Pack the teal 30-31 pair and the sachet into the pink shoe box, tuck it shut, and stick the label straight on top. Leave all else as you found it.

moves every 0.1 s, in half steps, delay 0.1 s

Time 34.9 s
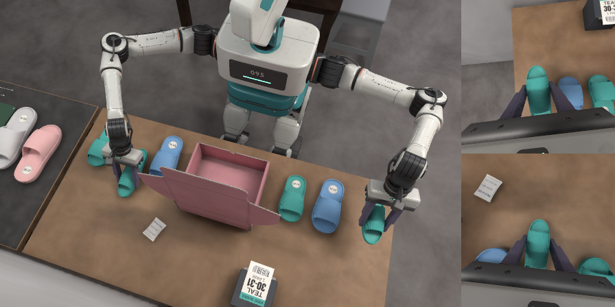C564 R399792359489594468405499530058e396720454 L603762311491594467403500525058e645722394

R504420501
R507416504
R518412509
R531416517e508464508
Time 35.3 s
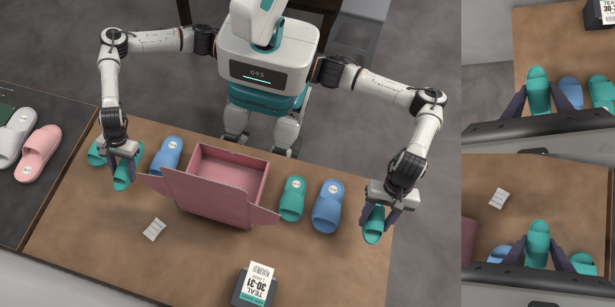C564 R400775359489594467405500531058e397715456 L602762311491594467403500525058e645722394

R535432518e508468510
R529450516e507478506
R516476509
R506492502
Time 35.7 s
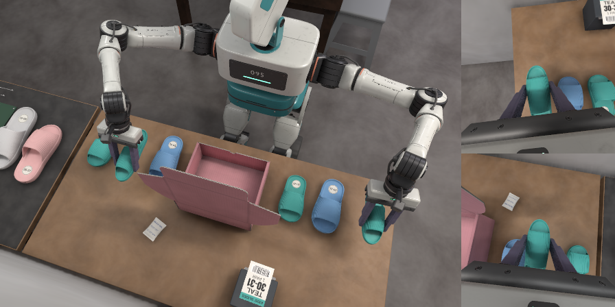C564 R407762363489594467405499530058e399709457 L603762311491594467403500525058e645722394

hold
hold
R535500495 L482500505
R572498486 L462500510
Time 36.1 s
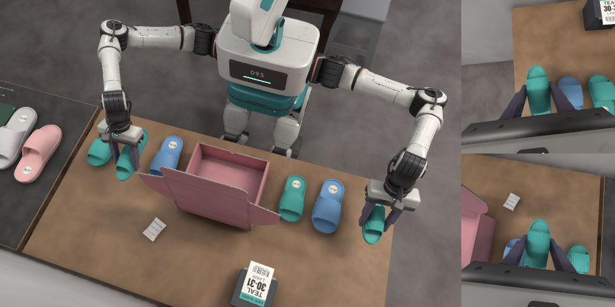C564 R407761363489594468405500531058e399709457 L602762311491594467403500524058e645722394

R600496481 L448498515500502500500
R615498479e531470453 L437498518
R624498479e539468446 L430498523
R624498479e547470442 L427498524502502501500
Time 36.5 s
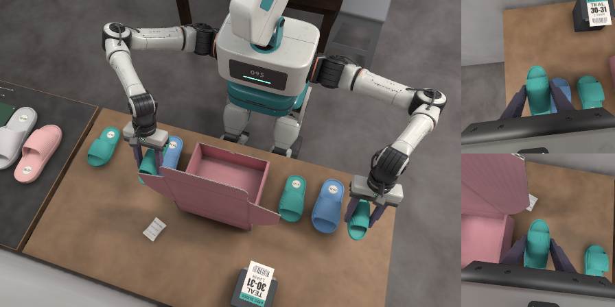C564 R430761359489594468405499531058e404704449 L590761314491594467403500525058e643720392

R622498477e552472439 L427498524502504501500
R622498477e558474439 L426498521
R619502474e565480437 L426498521
R606512468e566490439 L426498521500502500500
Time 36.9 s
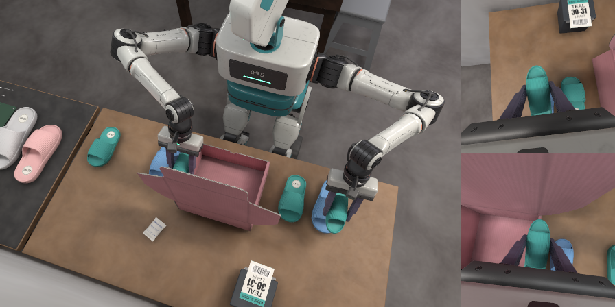C564 R457761354489594468405499531058e415698436 L574761319491594467404500527058e638716387

R574536462 L426498521
R542560460 L427498524499502502500
R516578473 L426498521499504502500e462474479
R503584490 L428498522
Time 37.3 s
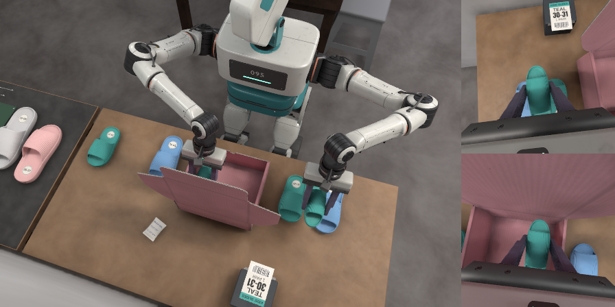C564 R471770346489594468405499531058e427699423 L558761324490594467404500528058e631711382

R498582499 L432496521
R499572502 L439498519
R499558502 L450498516502502501500
R499544502500500500539 L462498510
